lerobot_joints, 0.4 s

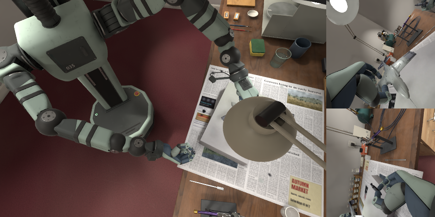R joints 83 -7 68 46 -3 -2 58, 654 228 886, 18 96 20, 66 3 -75, 0, tips 14 28 90, 16 44 92, 6 38 53, -8 36 47. L joints 133 35 -24 80 -37 7 -44, 623 484 899, 45 11 -88, -88 20 -43, 11, tips 15 -22 91, 15 -54 92, 5 -37 57, -8 -35 51. Torso joints 620. Camera 744 114 1522, -41 14 -90, 48 87 -9
{"right_j1.pos": 83.4, "right_j2.pos": -7.1, "right_j3.pos": 68.5, "right_j4.pos": 46.4, "right_j5.pos": -2.8, "right_j6.pos": -2.2, "right_j7.pos": 57.6, "right_grip.pos": 0, "right_thumb_x.pos": 14.3, "right_thumb_y.pos": 28.4, "right_thumb_z.pos": 90.5, "right_index_x.pos": 15.8, "right_index_y.pos": 44.2, "right_index_z.pos": 91.8, "right_middle_x.pos": 5.7, "right_middle_y.pos": 37.9, "right_middle_z.pos": 52.6, "right_ring_x.pos": -8.2, "right_ring_y.pos": 35.7, "right_ring_z.pos": 47.3, "left_j1.pos": 133.5, "left_j2.pos": 35.0, "left_j3.pos": -24.4, "left_j4.pos": 80.1, "left_j5.pos": -36.6, "left_j6.pos": 7.4, "left_j7.pos": -44.0, "left_grip.pos": 14, "left_thumb_x.pos": 14.6, "left_thumb_y.pos": -21.6, "left_thumb_z.pos": 91.1, "left_index_x.pos": 14.7, "left_index_y.pos": -54.4, "left_index_z.pos": 91.9, "left_middle_x.pos": 5.4, "left_middle_y.pos": -36.6, "left_middle_z.pos": 57.0, "left_ring_x.pos": -8.4, "left_ring_y.pos": -34.7, "left_ring_z.pos": 50.6, "t1.pos": 620.4}

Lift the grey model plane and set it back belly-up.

{"right_j1.pos": 86.0, "right_j2.pos": -5.6, "right_j3.pos": 68.3, "right_j4.pos": 52.7, "right_j5.pos": 0.2, "right_j6.pos": 6.7, "right_j7.pos": 58.2, "right_grip.pos": 0, "right_thumb_x.pos": 14.9, "right_thumb_y.pos": 32.5, "right_thumb_z.pos": 88.8, "right_index_x.pos": 16.4, "right_index_y.pos": 39.3, "right_index_z.pos": 89.2, "right_middle_x.pos": 5.7, "right_middle_y.pos": 37.5, "right_middle_z.pos": 52.9, "right_ring_x.pos": -8.1, "right_ring_y.pos": 35.3, "right_ring_z.pos": 47.2, "left_j1.pos": 132.4, "left_j2.pos": 30.8, "left_j3.pos": -15.4, "left_j4.pos": 88.6, "left_j5.pos": -38.3, "left_j6.pos": 24.9, "left_j7.pos": -47.3, "left_grip.pos": 0, "left_thumb_x.pos": 15.1, "left_thumb_y.pos": -25.2, "left_thumb_z.pos": 89.0, "left_index_x.pos": 15.7, "left_index_y.pos": -48.8, "left_index_z.pos": 89.6, "left_middle_x.pos": 5.4, "left_middle_y.pos": -36.6, "left_middle_z.pos": 57.5, "left_ring_x.pos": -8.4, "left_ring_y.pos": -34.8, "left_ring_z.pos": 50.6, "t1.pos": 620.4}
